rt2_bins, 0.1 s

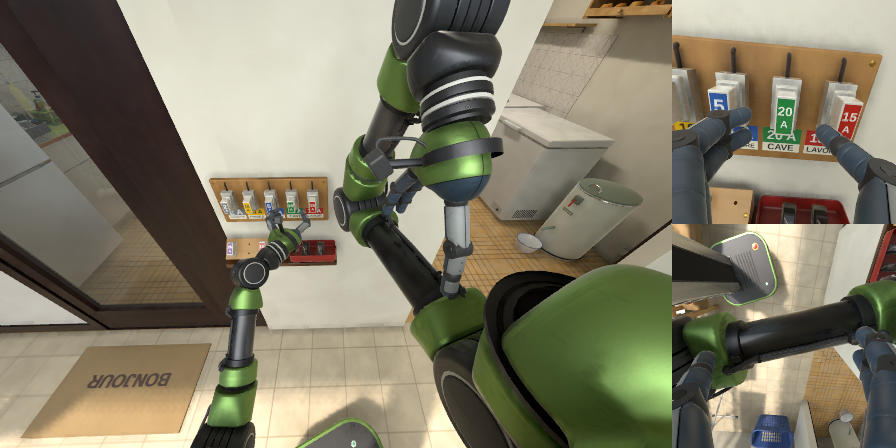R 258 -224 1312, 2 1 -100, 98 -19 1, 126, tips 0 -75 146, 12 74 147, -12 74 147. L 670 -129 1079, 93 -38 0, -38 -93 -1, 60, tips 0 39 145, 12 -38 146, -12 -38 146. Base. Camera 111 -36 1530, 68 -31 -67, -41 -91 0

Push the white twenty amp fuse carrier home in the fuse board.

0 128 128 128 128 128 128 0 128 128 128 128 128 128 128 128 128 115 134 123 128 128 128 134 128 128 128 128 128 128 128 128 128 128 128 128
